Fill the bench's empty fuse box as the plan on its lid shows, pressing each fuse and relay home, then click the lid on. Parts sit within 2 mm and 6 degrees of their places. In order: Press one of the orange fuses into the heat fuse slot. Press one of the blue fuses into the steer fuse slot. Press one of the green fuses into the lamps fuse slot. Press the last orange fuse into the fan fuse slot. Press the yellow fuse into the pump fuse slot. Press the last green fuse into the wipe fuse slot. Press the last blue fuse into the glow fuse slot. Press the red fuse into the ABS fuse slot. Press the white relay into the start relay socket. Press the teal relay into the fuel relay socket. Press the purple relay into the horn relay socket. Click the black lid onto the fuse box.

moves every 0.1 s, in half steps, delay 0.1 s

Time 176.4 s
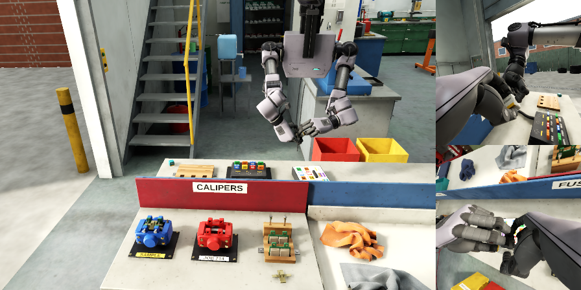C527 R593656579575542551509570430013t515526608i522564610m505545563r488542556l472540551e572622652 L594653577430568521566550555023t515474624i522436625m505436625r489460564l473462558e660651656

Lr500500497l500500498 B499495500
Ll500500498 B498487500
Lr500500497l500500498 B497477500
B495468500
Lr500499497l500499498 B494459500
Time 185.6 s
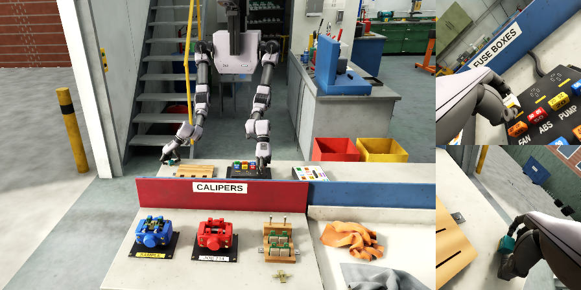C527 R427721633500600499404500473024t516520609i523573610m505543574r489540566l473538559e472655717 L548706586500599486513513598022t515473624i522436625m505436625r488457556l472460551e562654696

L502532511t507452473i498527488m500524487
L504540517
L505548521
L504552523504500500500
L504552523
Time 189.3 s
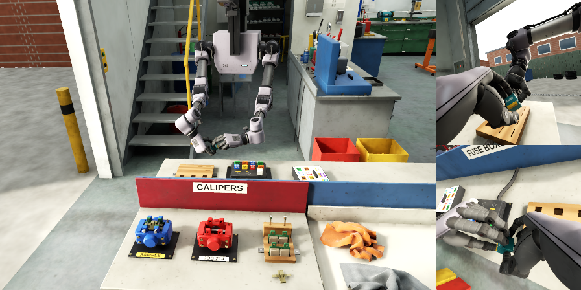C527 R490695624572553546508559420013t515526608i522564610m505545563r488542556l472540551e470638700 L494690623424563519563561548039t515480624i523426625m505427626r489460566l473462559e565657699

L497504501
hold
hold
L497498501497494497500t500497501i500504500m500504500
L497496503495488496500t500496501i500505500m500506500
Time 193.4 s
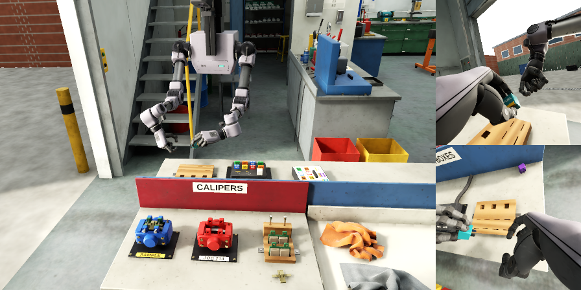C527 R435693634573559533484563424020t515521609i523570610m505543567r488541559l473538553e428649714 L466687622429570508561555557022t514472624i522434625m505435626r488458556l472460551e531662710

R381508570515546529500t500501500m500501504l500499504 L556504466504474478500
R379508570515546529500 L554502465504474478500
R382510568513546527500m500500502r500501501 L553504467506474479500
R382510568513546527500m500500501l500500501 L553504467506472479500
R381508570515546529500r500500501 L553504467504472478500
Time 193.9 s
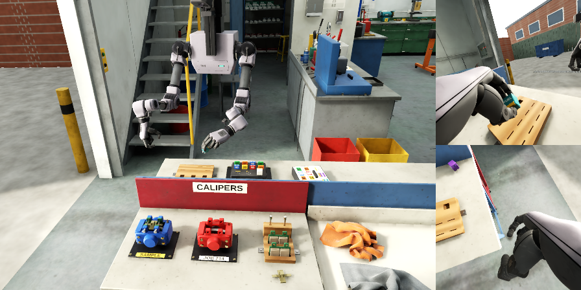C527 R403695651566575512440561448024t515520609i523573610m505544574r489540565l473537559e418661733 L481688614443582497554541573022t514472624i522434625m505435626r488458556l472460551e533663712

R384508569515546529500 L553504467504474478500
R382508568515546529500 L554506465504472478500
R383510567513546528500 L554506465504472478500
R383508567512546530500 L554506465506474479500
R382510568514548531500 L554504465507474477500
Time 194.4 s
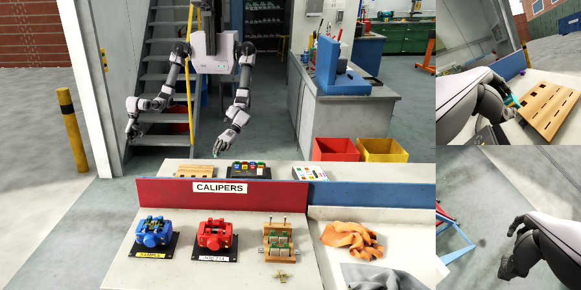C527 R373698668547588498413546485024t515520609i523574610m505543574r489540566l473537560e405662746 L496690605461591489541528587022t514472624i522434625m505435626r488458556l472460551e533662710

R383508567515548529500 L554506465507472477500
R383510567515548529500 L552504464504472478500
R383510567515546529500 L554506465504474478500
R386510564515546529500 L554506465504474478500
R392508559513544528500 L546508470505478481500
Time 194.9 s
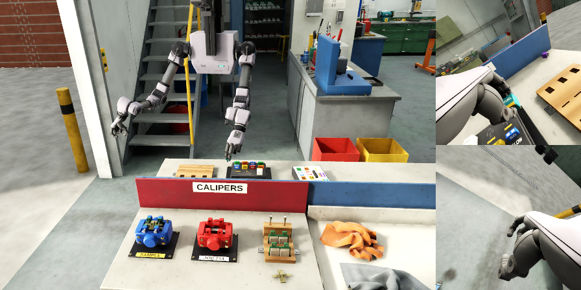C527 R341700685521598494407521529024t515520609i523574610m505543574r489540566l473537560e394659753 L511692596481597487524517596022t514472624i522434625m505435626r488458556l472460551e532659705

R402510555512540526500 L533514476504482484500
R427518541508530518500 L523528485502488490500
R454524525506518513500 L511538494500494494500
R481522510 L504534500
R494516504501502503500 L500524500
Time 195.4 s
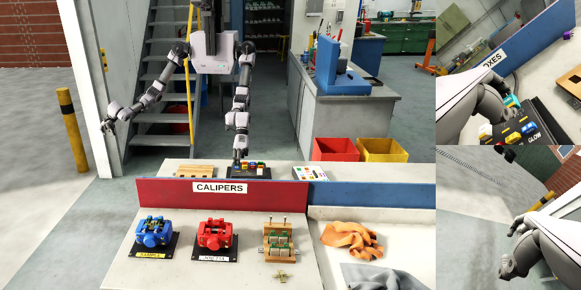C527 R318704697501600499418501557024t515520609i523574610m505543574r489540566l473537560e388654750 L519697590494599488512512599022t514472624i522434625m505435626r488458556l472460551e531656700

R501508498 Lt505472490m500516493r500499499l500499500
hold
L500500500
hold
R500500500 L500502500
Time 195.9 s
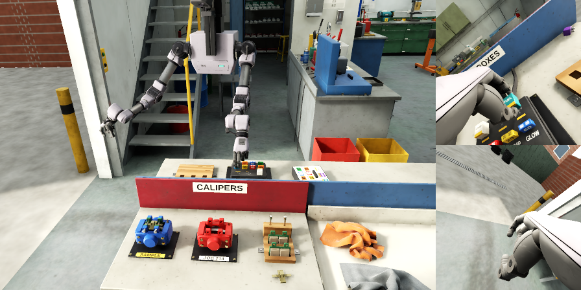C527 R318706698500600500418500558024t515520609i523574610m505543574r489540566l473537560e388654749 L520700590495599488512512599022t516472624i522434625m505435625r488457555l472460551e531656700

L501512496504500500500
L503522493506500500500
L504522491t502472490i499515495m500515494
L503518493
L501518496
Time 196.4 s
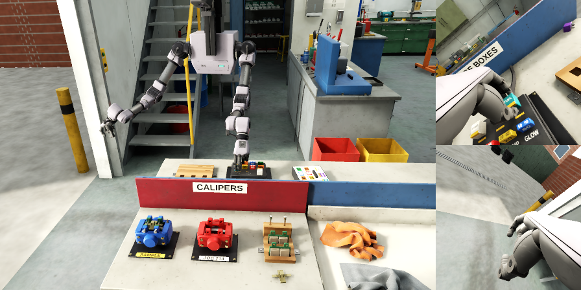C527 R318706698500600500418500558024t515520609i523574610m505543574r489540566l473537560e388654749 L520704589495599491512509599022t516472624i522434625m505435625r488457555l472460551e532654698

L503518499
L501516503
hold
L500516506
hold
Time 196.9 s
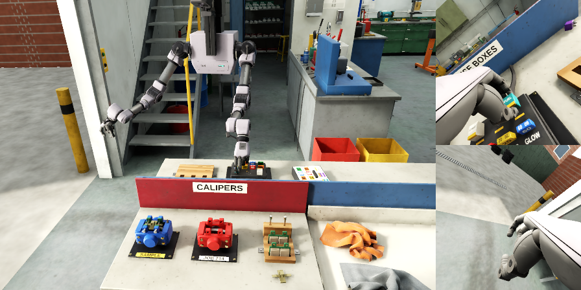C527 R318706697500600500418500558024t515520609i523574610m505543574r489540566l473537560e388654749 L520705588495599490512510599022t516472624i522435625m505435625r488457555l472460551e532653697

hold
L501522509
L501526513
L501526513
hold
hold
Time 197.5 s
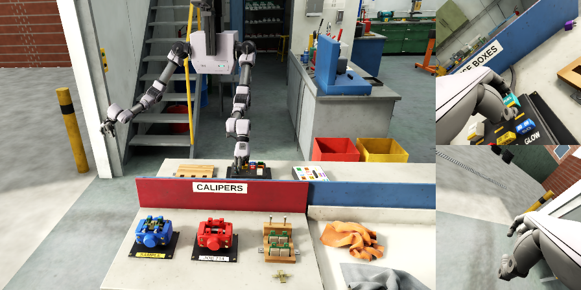C527 R318706697500600500418500558024t515520609i523574610m505543574r489540566l473537560e388654749 L520705588495599490512511599022t516472624i522435625m505435625r488457555l472460551e532654698

L500510506
L499494502500500500500
L500484500
L498476499
L499480497
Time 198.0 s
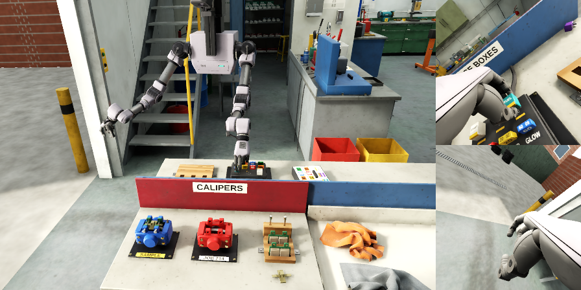C527 R318706698500600500418500558024t515520609i523574610m505543574r489540566l473537560e388654749 L520704589495599490512511599022t515472624i522435625m505435626r488457555l472460551e532654697

hold
hold
hold
L500502506504502500500
L498506510506504500500
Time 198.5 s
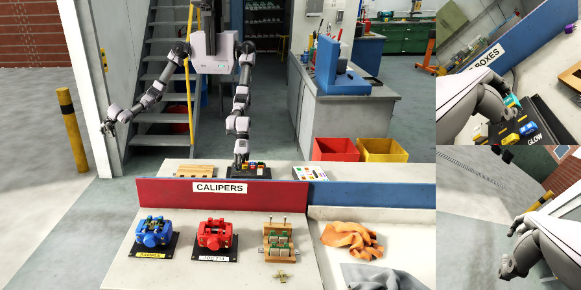C527 R318706698500600500418500558024t515520609i523574610m505543574r489540566l473537560e388654749 L520702588495599490512511599022t515472624i522435625m505435626r488457555l472460551e532654698

L499508508
L501508503
L501510496
L503514493
L502520494
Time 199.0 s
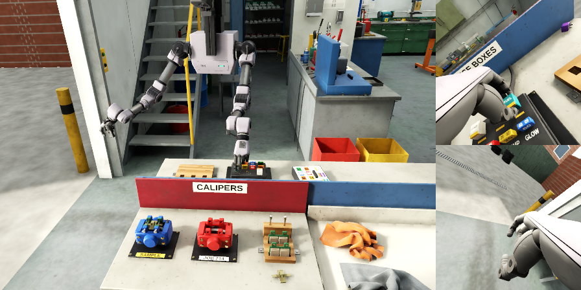C527 R318706698500600500418500558024t515520609i523574610m505543574r489540566l473537560e388654749 L520704589495600493514508599022t515472624i522435625m505435626r488457555l472460551e532654697

L503520499
L503516503
hold
hold
L499510504
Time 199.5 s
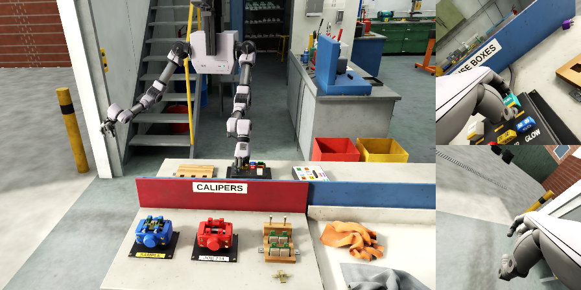C527 R318706698500600500418500558024t515520609i523574610m505543574r489540566l473537560e388654749 L521706589494600492514508599022t515472624i522435625m505436625r488457555l472460551e532653696

Lt504466485i499517494m500517492r500500501
L500516506t506452473i498525490m500524487
L501524509t507451471i498526489m500525486
L501532513m500526486
L502540518
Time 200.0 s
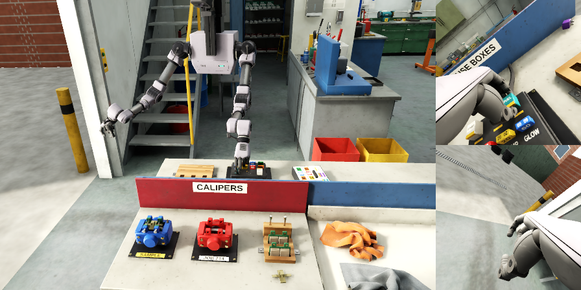C527 R318706697500600500418500558024t515520609i523574610m505543574r489540566l473537560e388654749 L521707589494600492514509599021t515471624i522435625m505435625r488457556l472460551e532653697

L502550522
L502556524
L503550525
L503550525
hold
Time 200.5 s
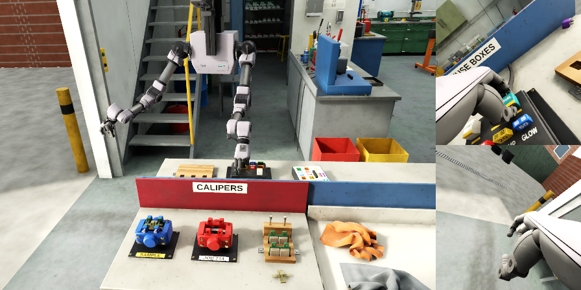C527 R318706697500600500418500558024t515520609i523574610m505543574r489540566l473537560e388654749 L521708589494599490514511598021t515470623i522434625m505435625r488457556l472460551e532654698

hold
L502532516504500500500t503473490i499514496m500514495
L501518509503500499500t500501500i500501500m500501500
L500508504502500501500i500499500m500501500
L500500500m500500499
L500480500500500500500t500500499m500500499
L500462500t500500499i500500499
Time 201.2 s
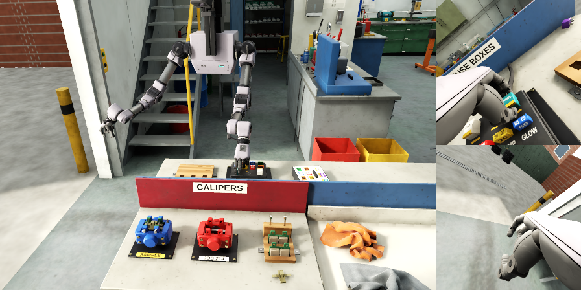C527 R318706697500600500418500558024t515520609i523574610m505543574r489540566l473537560e388654749 L521708589494599491514510599026t516473623i522432625m505433625r488457556l472460551e533654697

L498446499t500504500i500496500m500497500
L500444500t500509501i501492500m500493500r500502504l500501504
L500452500t500507501i501494500m500494500r500503506
L500468500i500498500m500497500r500503507l500501504
L500484500i500501500r500501505l500501504
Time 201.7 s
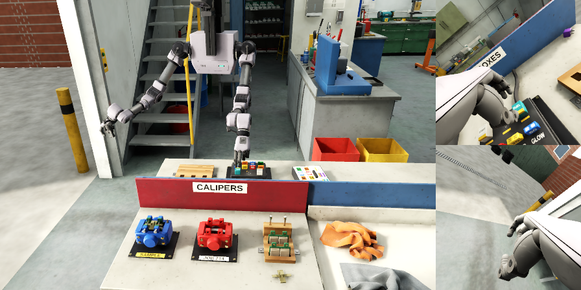C527 R318706698500600500418500558024t515520609i523574610m505543574r489540566l473537560e388654749 L521697589494599490514511599039t515480624i523425625m505427625r488459560l472460554e532654698

Lr500500504l500501504
Ll500501503
Ll500501502
hold
B502500505
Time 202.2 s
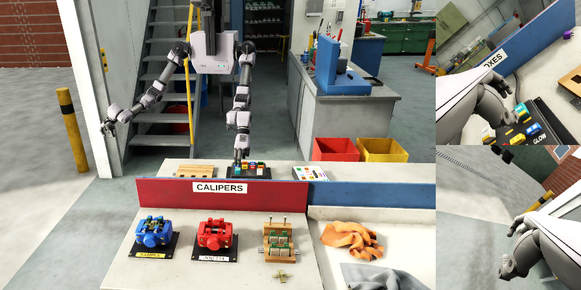C527 R318706698500600500418500558024t515520609i523574610m505543574r489540566l473537560e388654749 L520695589494599490514510599039t515481624i523426625m505426625r489460566l473462559e532654698

B504499515
B508498527
B512497539
B515496549
B517495557
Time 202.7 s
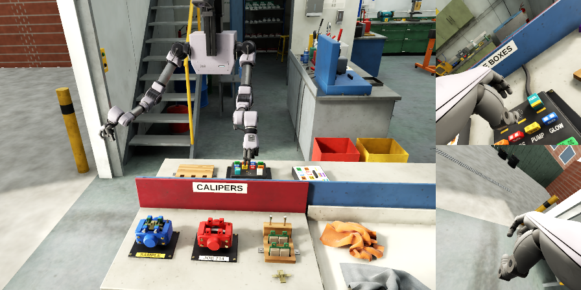C527 R323706680500600500414500550024t515520609i523574610m505543574r489540566l473537560e389654739 L534695589495599490505510599039t515481624i523426625m505426625r489460566l473462559e536654698

B520494566
B522494573
B523494577
B524494580
B526494584
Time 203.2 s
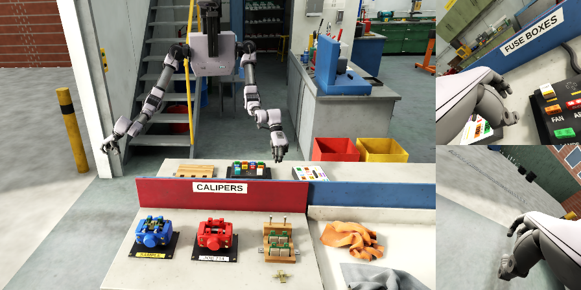C527 R346706631500600500404500528024t515520609i523574610m505543574r489540566l473537560e395654706 L573695594498599489481511598039t515481624i523426625m505426625r489460566l473462559e548654700

B526494585
B525494582
B524494580
B523495576
B522495571
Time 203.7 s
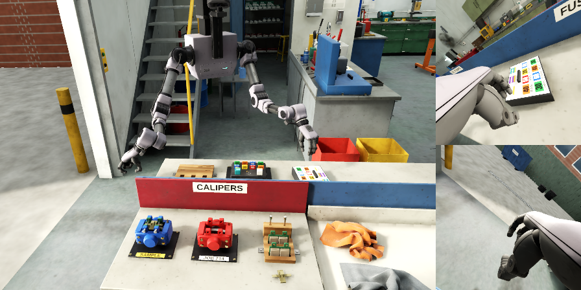C527 R388706582500600500400500498024t515520609i523574610m505543574r489540566l473537560e414654668 L617695613501599489453510588039t515481624i523426625m505426625r489460566l473462559e561654707

B519495562
B516495555
B513496545
B511497535
B508498524
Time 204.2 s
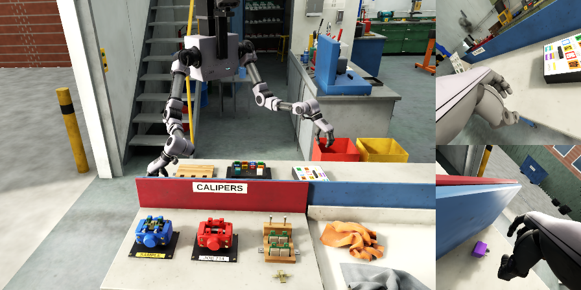C527 R425706556500600500402500478024t515520609i523574610m505543574r489540566l473537560e434654644 L642695633503599489436511576039t515481624i523426625m505426625r489460566l473462559e569654715

B504499512
hold
hold
hold
hold
